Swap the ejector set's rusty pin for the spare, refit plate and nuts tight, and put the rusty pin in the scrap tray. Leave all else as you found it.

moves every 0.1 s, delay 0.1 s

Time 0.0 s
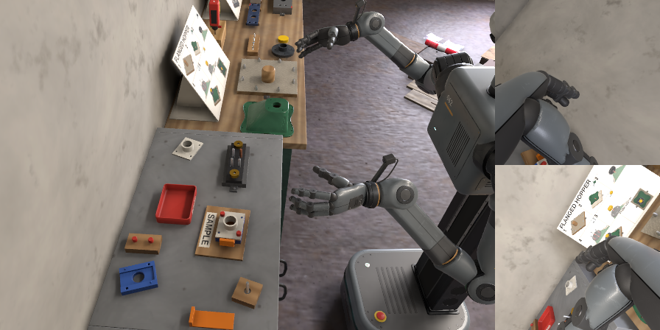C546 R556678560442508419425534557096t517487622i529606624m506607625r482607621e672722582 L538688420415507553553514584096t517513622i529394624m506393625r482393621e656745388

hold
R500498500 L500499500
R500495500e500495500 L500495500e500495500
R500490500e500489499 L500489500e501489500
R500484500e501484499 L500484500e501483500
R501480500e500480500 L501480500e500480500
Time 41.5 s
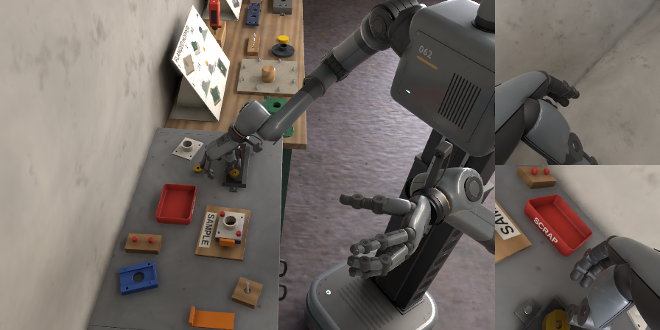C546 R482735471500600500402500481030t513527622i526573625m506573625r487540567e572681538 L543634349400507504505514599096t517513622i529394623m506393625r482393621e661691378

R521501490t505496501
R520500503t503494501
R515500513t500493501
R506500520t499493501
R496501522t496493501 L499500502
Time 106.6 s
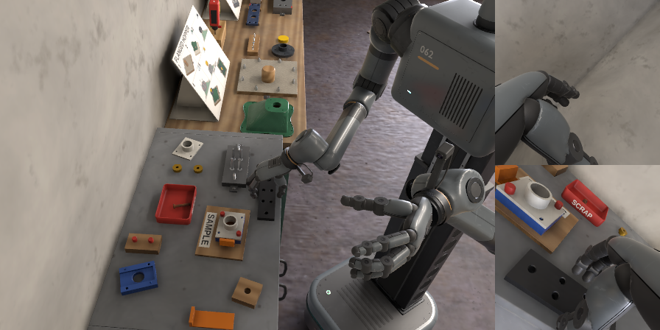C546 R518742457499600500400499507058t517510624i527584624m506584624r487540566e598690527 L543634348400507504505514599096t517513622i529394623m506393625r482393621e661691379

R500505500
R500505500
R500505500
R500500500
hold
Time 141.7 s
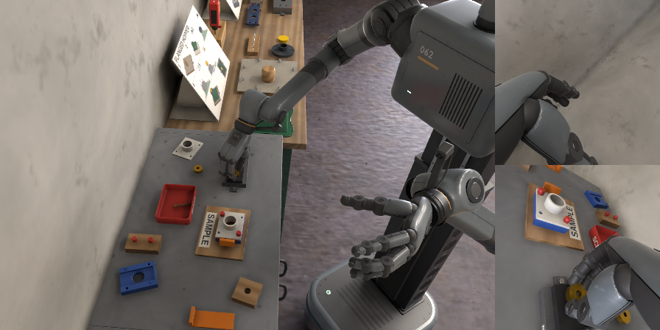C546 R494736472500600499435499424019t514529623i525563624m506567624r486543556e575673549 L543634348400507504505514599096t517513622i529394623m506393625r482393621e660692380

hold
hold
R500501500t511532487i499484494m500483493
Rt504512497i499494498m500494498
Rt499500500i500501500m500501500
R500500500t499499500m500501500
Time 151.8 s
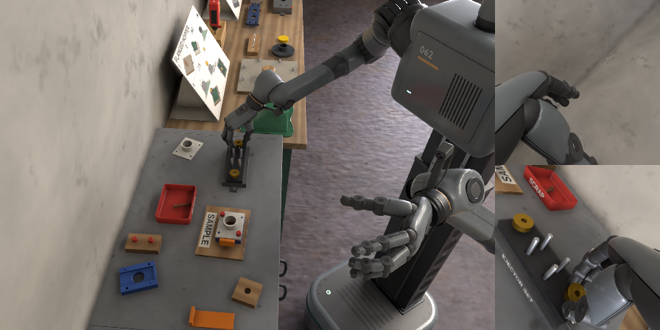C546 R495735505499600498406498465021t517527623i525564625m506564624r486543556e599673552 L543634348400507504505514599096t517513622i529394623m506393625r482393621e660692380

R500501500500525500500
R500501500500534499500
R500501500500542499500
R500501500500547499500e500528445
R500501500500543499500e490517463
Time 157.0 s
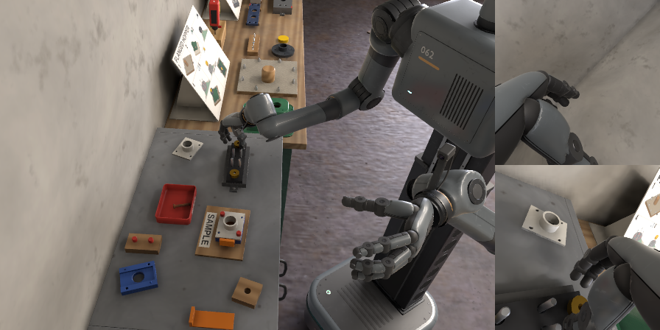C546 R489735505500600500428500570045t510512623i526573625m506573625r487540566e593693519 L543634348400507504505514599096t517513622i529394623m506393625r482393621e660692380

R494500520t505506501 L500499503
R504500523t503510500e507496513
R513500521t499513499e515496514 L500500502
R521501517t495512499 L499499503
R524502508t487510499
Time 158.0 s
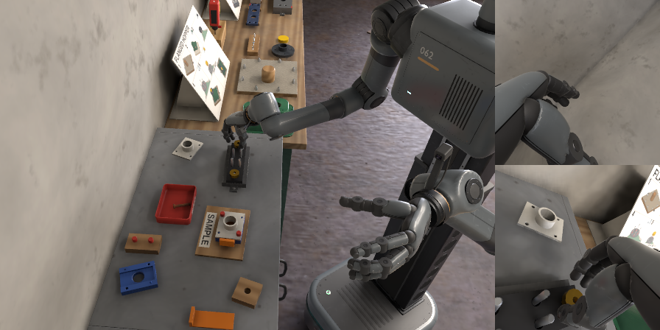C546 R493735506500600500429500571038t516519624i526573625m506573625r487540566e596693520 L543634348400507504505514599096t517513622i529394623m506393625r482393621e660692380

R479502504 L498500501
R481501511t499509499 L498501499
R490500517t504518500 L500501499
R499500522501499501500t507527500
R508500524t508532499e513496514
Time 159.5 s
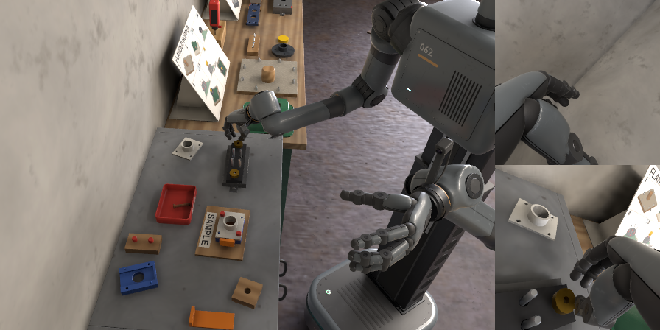C546 R494735510501600501429499571024t506533620i526573625m506573625r487540566e596693521 L543633351400507504505514599096t517513622i529394623m506393625r482393621e660692380

Rt516482502
R499501499t502501500 L497501499500500500500
R500501505t500507500 L497498507499501500500
R501501506499501500500t499511500 L497498507
Rt499510500
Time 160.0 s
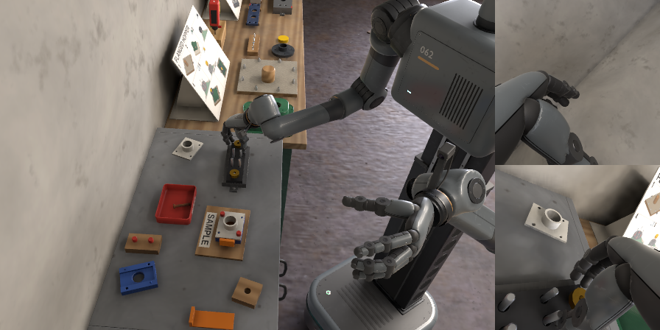C546 R493735505500600500428500569044t520513624i526573625m506573625r487540566e595693519 L544634349400507503504514599096t517513622i529394623m506393625r482393621e661692380

Rt498506500
hold
R500499501
R497499503
R491500502
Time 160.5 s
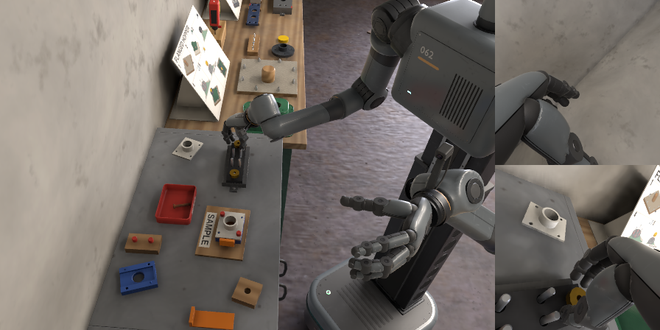C546 R493735505500600500429500570037t518520624i526573625m506573625r487540566e596693520 L543634348400507504505514599096t517513622i529394623m506393625r482393621e660692380

R486500500t499501499 L501500499
R483500505
R485500512t499505499
R493500519t499507499
R503500523t498508499
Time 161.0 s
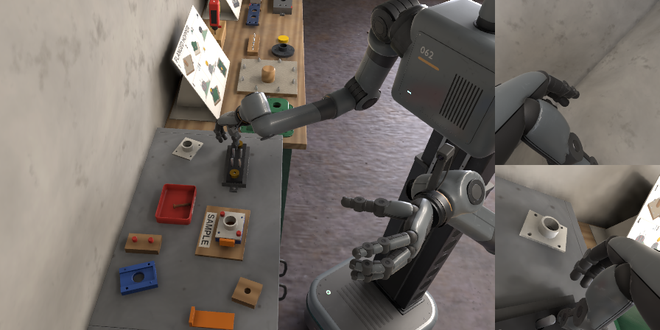C546 R486735507500600500429500570041t519516624i526573625m506573625r487540566e590693519 L543634348400507504505514599096t517513622i529394623m506393625r482393621e660692380

R513500521t496507499 L501499503
R522500515t492504499
R524500502t491497500e519498507 L503498502
R520501489t493491501
R508501480t496489502
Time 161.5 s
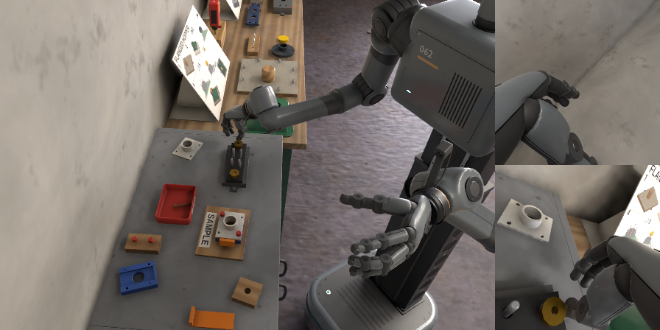C546 R493735514500600500429500570027t515530622i526573625m506573625r487540566e597692523 L543633349400507504505514599096t517513622i529394623m506393625r482393621e660692380

R496501478t499491502
R486501482t502493501 L499501498
R480500489t505497501
R480500501t506502500
R484500512t505505500
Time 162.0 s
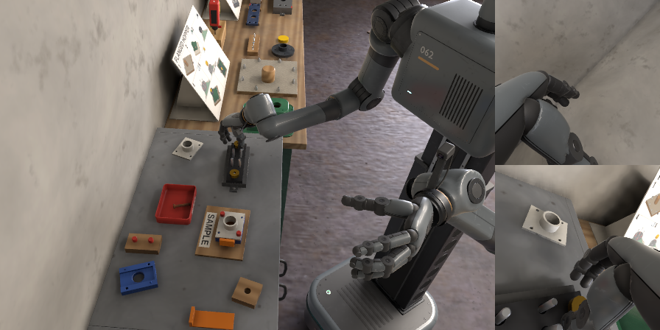C546 R489735505500600500429500570043t514514624i526573625m506573625r487540566e593693519 L543634348400507504505514599096t517513622i529394623m506393625r482393621e660692380

R494500520t503507500 L499500501
R503500523t501509500
R513500520t497509499
R521501516t494507499e520496512 L501499503
R525501506t488500499 L502498504
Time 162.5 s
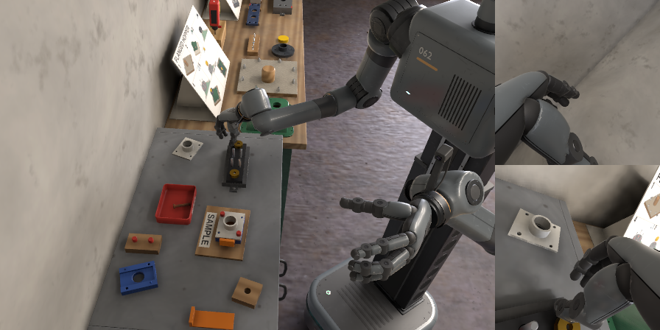C546 R487735512499600500429500570029t527528623i526573625m506573625r487540566e592693521 L542634348400507503504514599096t517513622i529394623m506393625r482393621e660692380

R523501493t490491501
R512502481t491486502
R500502474t495486502 L501501495
R493501478t498490501 L499502495
R494501486500499500500t502494501
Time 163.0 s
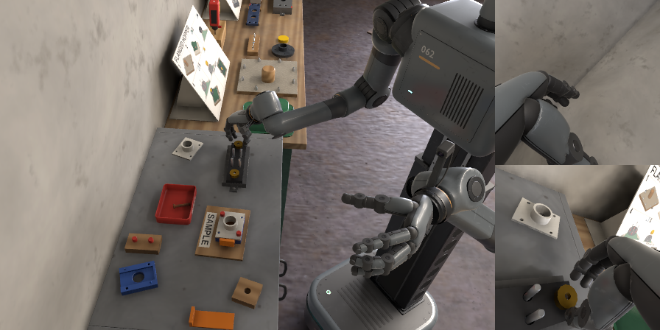C546 R494735507500600500429500570037t511519623i526573625m506573625r487540566e598693521 L543634349400507504505514599096t517513622i529394623m506393625r482393621e660692380

R498500495t504500501 L500500501
R501500500500500500500t505503500
R502499502t504504500 L501499502
hold
R499500500
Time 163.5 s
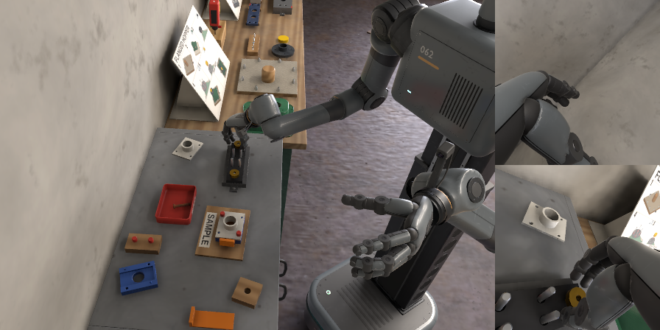C546 R493735505500600500428500570037t516519624i526573625m506573625r487540566e596693519 L543634349400507504505514599096t517513622i529394623m506393625r482393621e660692380

R498501501 L499500499
R498501503
R494500502
R488500501
R484500504t500503500
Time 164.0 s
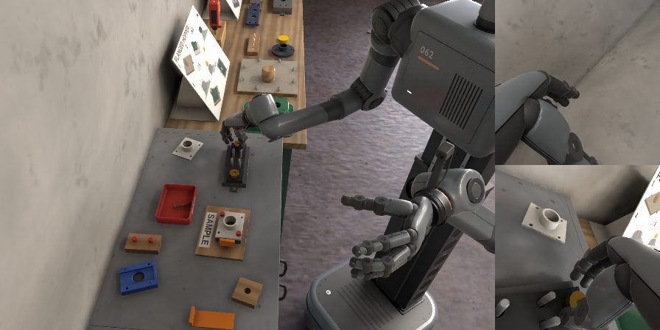C546 R491736505500600500428500570040t517517624i526573625m506573625r487540566e595693519 L543634348400507504505514599096t517513622i529394623m506393625r482393621e660692380

R484500509t500505500
R490500515t500507499
R498501520t499508499
R508500521t497507499
R516500518t494505499e515496512 L501499502
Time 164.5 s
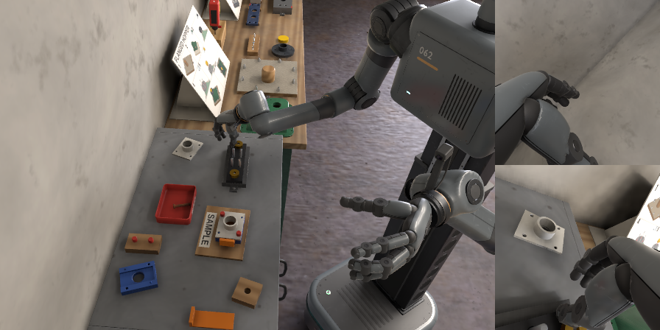C546 R485736510500600500428500570034t522522624i526573625m506573625r487540566e590693520 L543634348400507504505514599096t517513622i529394623m506393625r482393621e660692380

R521501510t492499500
R521502500t493493501
R516501488t495491501 L502500499
R508500482t499493501
R499500480t502495500 L500501498
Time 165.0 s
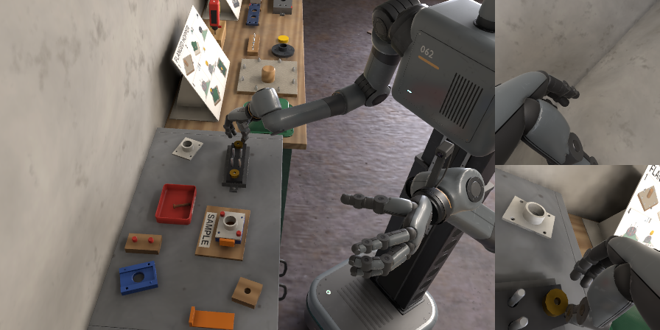C546 R494736512500600500428500570034t513523623i526573625m506573625r487540566e598692522 L543634349400507504505514599096t517513622i529394623m506393625r482393621e660692380

R492500482t504497500
R491500486t505499500
R495500492500499500500t504502500
R504500498500494500500t502502500
R511500502500487500500t500502500 L500500501
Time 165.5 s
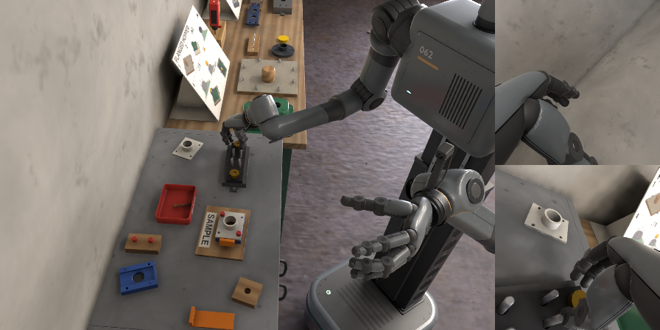C546 R492736504500600500427500568038t517519623i526573625m506573625r487540566e595693519 L543634348400507504505514599096t517513622i529394623m506393625r482393621e660692380

R510500503500474500500e517487532 L501499501
R505500502499463500500e513480545
R501500501499457499500e507474549
R500500501499456499500
R500499501499456500500
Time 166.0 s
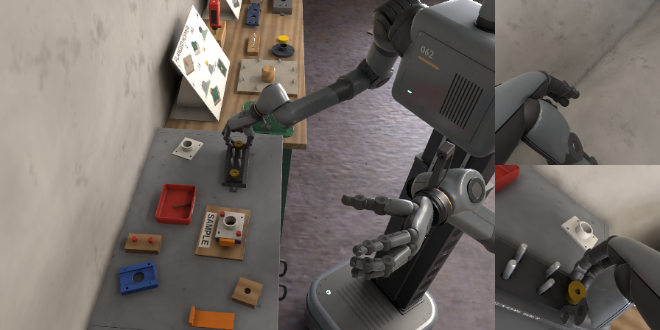C546 R496736505501600501401501515037t517520623i526573625m506573625r487540566e602685536 L543634349400507504505514599096t517513622i529394623m506393625r482393621e660692380

R500499500499457500500e481455552
R500499500499461500500
R500499501499467500500
R499499501499481500500
hold
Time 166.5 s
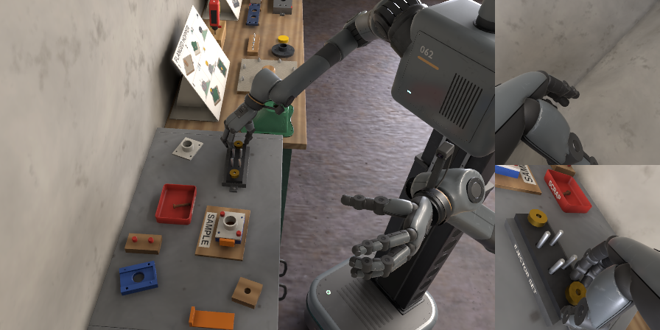C546 R496736505500600501415500448037t517520623i526574625m506573625r487540566e591663560 L543634349400507504505514599096t517513622i529394623m506393625r482393621e660692380

R500499500500499500500
hold
Rt500502500i500497500m500497500
Rt500504500i499494500m500495500
Rt500504500m500495500
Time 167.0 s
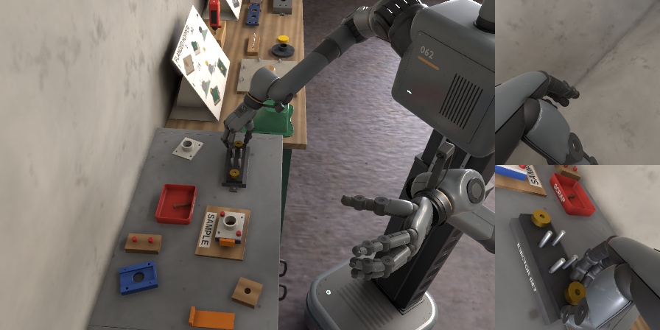C546 R496736505500600501416500446034t517521623i526572625m506572625r487540566e589660562 L543634348400507504505514599096t517513622i529394623m506393625r482393621e660692380

Rt500504500i499494500m500495500
Rt500504500i500499500m500495500
Rm500494500
R501500500t500504500m500500499
Rt500506499i500495499m500495498
Rt502522493i499486496m500487494r500500498
Rt504536484i498479493m500479491r500500497 L500500500
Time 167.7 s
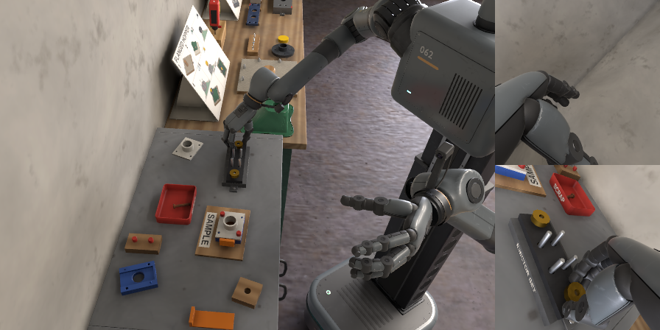C546 R496736505500600500416500446023t517528623i525567625m506567625r487540566e589660562 L543634348400507504505514599096t517513622i529394623m506393625r482393621e660692380

R500500500500501500500t505536483i498479492m500479490
R500500500500506500500t504529488i499483495m500483493r500500497
R500500500500512500500t504527489i499485495m500484493r500500497
R500500500500515500500
R500500500500515500500r500500497
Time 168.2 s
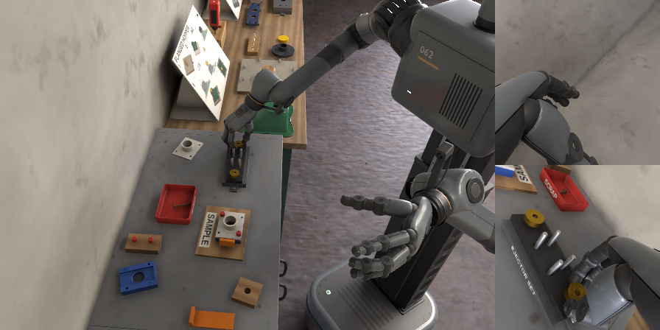C546 R496736505500600500410500457020t516529623i525565625m506566624r487540562e592664559 L543634348400507504505514599096t517513622i529394623m506393625r482393621e660692380

R500500500500515500500t505530488i499484495m500483493
R501500500500515500500t506534485i499482493m500481491r500501497
R501500500500515500500t507537482i498480492m500479490
R500500500501515500500t507539481i498479492m500478490r500501498
R500500500501515500500t508539481r500501499
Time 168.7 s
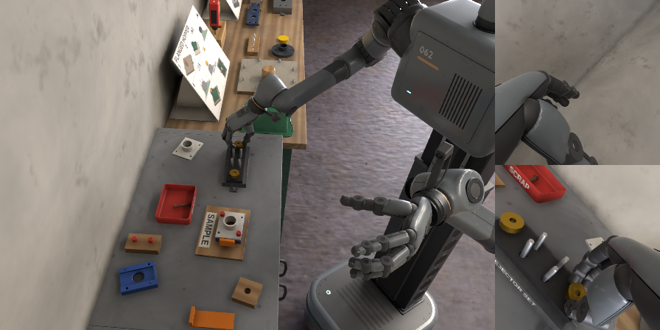C546 R495736505500600500401500483020t515529623i525565624m506566624r487541558e599675550 L543634348400507504505514599096t517513622i529394623m506393625r482393621e660692380

R500500500500515500500r500501499
R500500501500515500500
R500500501500515500500
R500500501501511500500
R501500501501507500500
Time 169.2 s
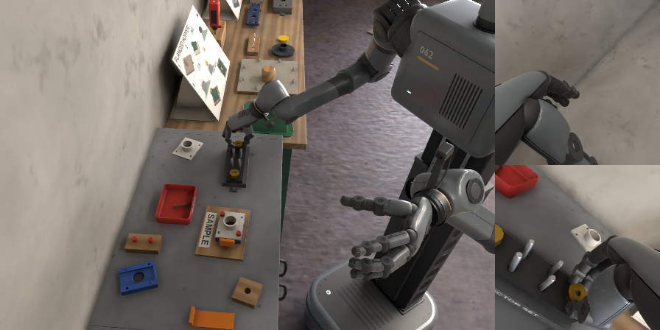C546 R495736504500600500401500510020t513529623i525564624m506566625r486542557e602682541 L543634348400507504505514599096t517513622i529394623m506393625r482393621e660692380

R501500501500506500500t512539481m500477489
R500500501500506500500
R500500501500498500500
hold
hold
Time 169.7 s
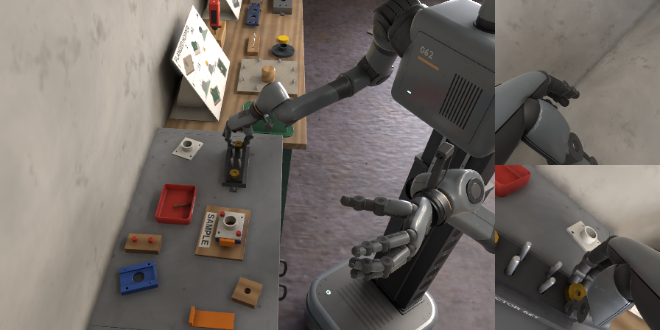C546 R495736505500600501401500513020t514529623i525565624m506566625r486542557e602684538 L543634348400507504505514599096t517513622i529394623m506393625r482393621e660692380

hold
hold
R501500500500506500500
R501500500500510500500t511540480m500478489
R500500500500508500500
hold
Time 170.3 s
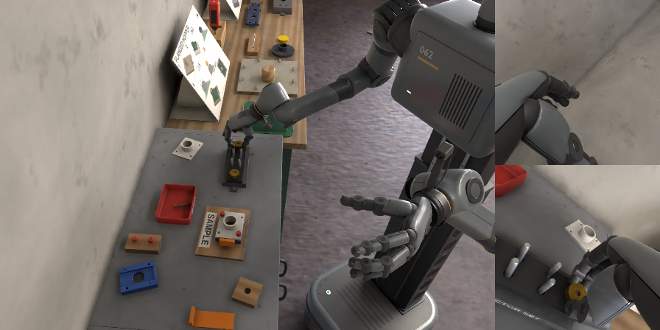C546 R495736505500600500402500519020t514529623i525565624m506566625r486542557e602685537 L543634348400507504505514599096t517513622i529394623m506393625r482393621e660692380

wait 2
Rt510531488i499485495m500483493
R501501501t504511497i500495499m500494498
Rt500499500i500501500m500501500
R501500501t500499500i500501500m500501500
R500499501t500498500i500501500m500501500
